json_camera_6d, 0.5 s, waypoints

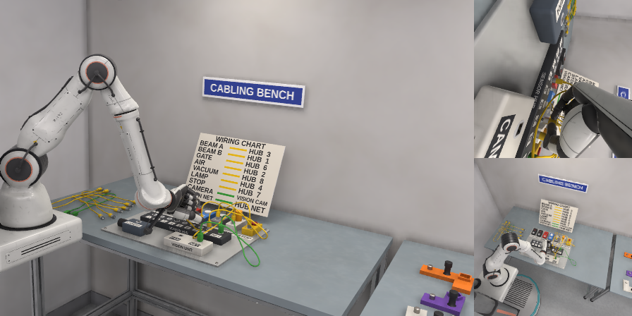R -124 222 1699, 80 44 40, -34 -22 91, 0, tips 26 51 155, 26 80 157, 9 64 89, -14 61 80, -31 60 72. Base. Camera 671, 6 -97 -22
{"arm": {"position": [-0.124, 0.222, 1.699], "rotation": [-0.490, 0.871, 0.029, -0.340, -0.222, 0.914], "gripper": 0.000, "thumb": [0.026, 0.051, 0.155], "index": [0.026, 0.080, 0.157], "middle": [0.009, 0.064, 0.089], "ring": [-0.014, 0.061, 0.080], "little": [-0.031, 0.060, 0.072]}, "base": [0.000, 0.000, 0.000]}

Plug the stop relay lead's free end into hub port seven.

{"arm": {"position": [-0.125, 0.232, 1.700], "rotation": [-0.490, 0.871, 0.028, -0.340, -0.221, 0.914], "gripper": 0.000, "thumb": [0.027, 0.067, 0.147], "index": [0.029, 0.064, 0.148], "middle": [0.009, 0.064, 0.089], "ring": [-0.014, 0.061, 0.079], "little": [-0.031, 0.060, 0.071]}, "base": [0.000, 0.000, 0.000]}
